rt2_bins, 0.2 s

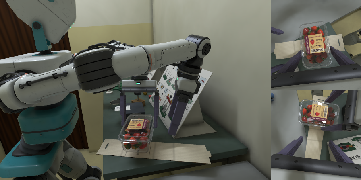R 525 -242 124, -25 8 -97, 30 95 0, 108. L 418 -178 94, -10 -32 -94, -95 30 0, 112. Base. Camera 356 -748 424, 9 94 -32, 99 -12 -6

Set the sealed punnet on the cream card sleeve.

0 128 128 128 128 128 128 40 128 128 112 128 128 128 52 128 128 128
